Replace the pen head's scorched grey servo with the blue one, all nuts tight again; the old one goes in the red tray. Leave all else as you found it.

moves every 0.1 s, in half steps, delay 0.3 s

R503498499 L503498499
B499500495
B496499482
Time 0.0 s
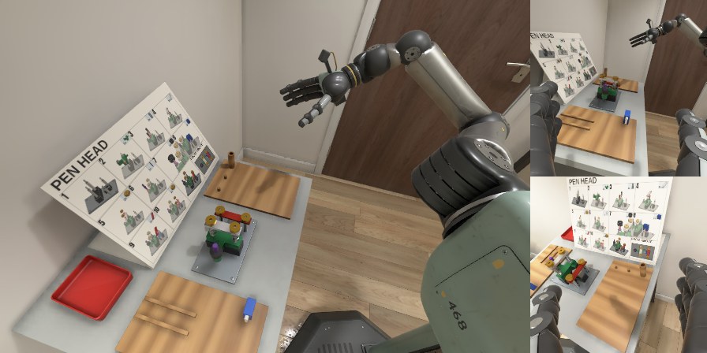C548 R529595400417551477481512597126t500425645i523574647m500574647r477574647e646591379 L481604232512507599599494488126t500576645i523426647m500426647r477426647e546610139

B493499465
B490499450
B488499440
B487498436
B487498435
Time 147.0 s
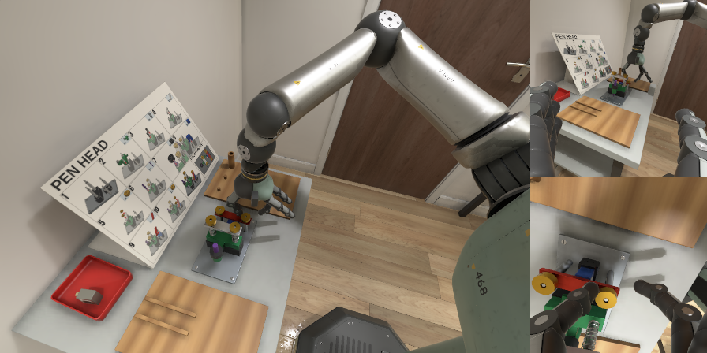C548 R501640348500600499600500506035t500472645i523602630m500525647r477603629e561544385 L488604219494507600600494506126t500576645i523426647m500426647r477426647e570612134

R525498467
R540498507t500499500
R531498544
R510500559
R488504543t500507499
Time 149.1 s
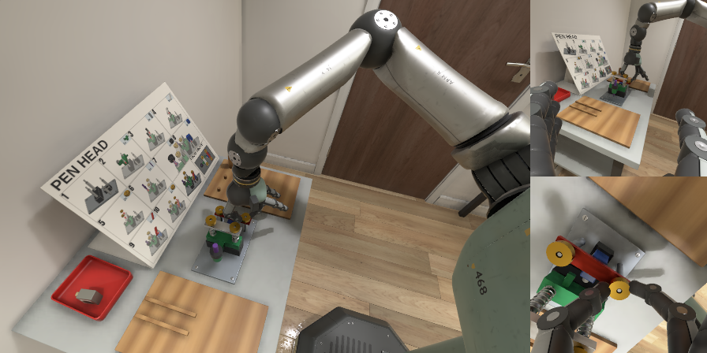C548 R498640343500600500592500540017t500483645i523603628m500519646r477604628e557543381 L488604219494507600600493506126t500576645i523426647m500426647r477426647e570612134

Rm500483494
Rm500482493
R511498504t500523486m500481493
hold
hold
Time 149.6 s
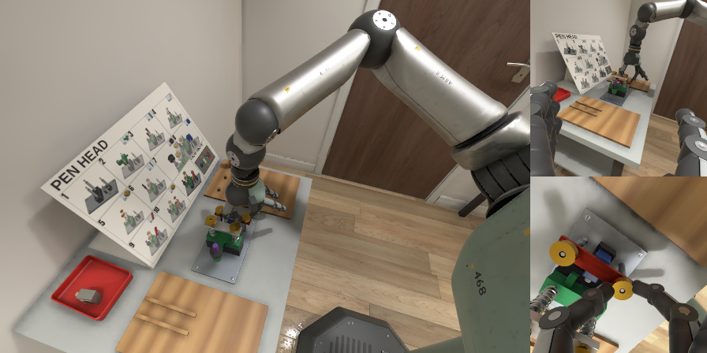C548 R498640343500600500592500540017t500486643i523603628m500521646r477604628e557543381 L488604219494507600600493506126t500576645i523426647m500426647r477426647e570612134

R511498504500514500500
R512498502500528500500
R512498502500534500500
R510498502500534500500
R512498502498536499500
R512498502498534499500
R512498502500526500500
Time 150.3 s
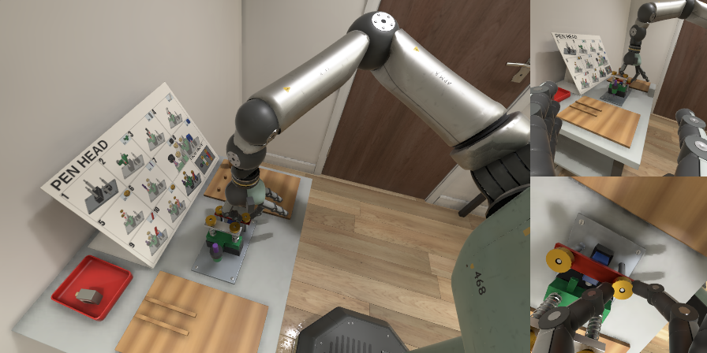C548 R498640343499600500598501521017t500486643i523603628m500521646r477604628e557544381 L488604219494507600600493506126t500576645i523426647m500426647r477426647e570612135

R510498502500518500500
R510498502500514500500
R504498501500496500500
R504498501500490500500
hold
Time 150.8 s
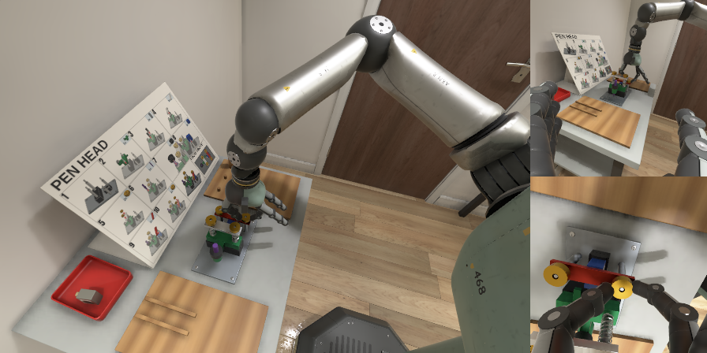C548 R498640343499600500600501499017t500486643i523603628m500521646r477604628e557545382 L488604219494507600600493506126t500576645i523426647m500426647r477426647e570612135

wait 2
Rt500512494m500490497
R508500501t500499500m500499500
Rm500501500
hold
Rt500501499m500501500
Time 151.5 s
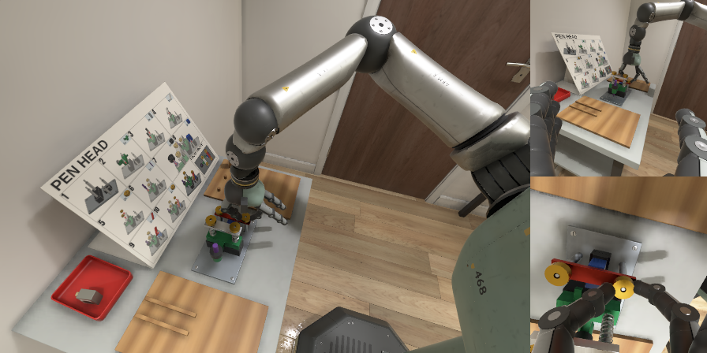C548 R497640343499600500600501502018t500487642i523603628m500522646r477604628e556545381 L488604219494507600600493506126t500576645i523426647m500426647r477426647e570612135

R504498501t500500499m500502500
R504496501t500496500m500505500
R504490501499500502500t500487501m500508500r500499501
R504474501495500507500t500480501m500511500
R507460505492500514500t500481501i500499501m500512500
R513446516488500521500t500486501
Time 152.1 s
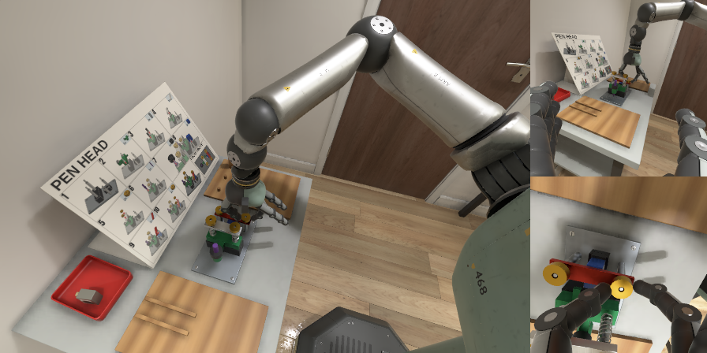C548 R498640343499600500600501502026t500482643i523603628m500526646r477604628e557545382 L488604219494507600600494506126t500576645i523426647m500426647r477426647e570612134

R521438529486500527500
R531438542483500528500m500501500
R535442548483500528500
R535446550483500528500
R532450546486500527500
